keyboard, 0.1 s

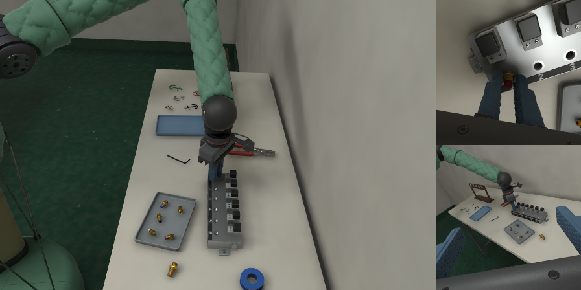R -356 336 260, 64 19 74, 74 9 -67, 110. L 28 715 766, -1 100 0, -54 0 -84, 16. Camera 1563, 3 62 78, 100 -5 0

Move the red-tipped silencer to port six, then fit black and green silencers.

-
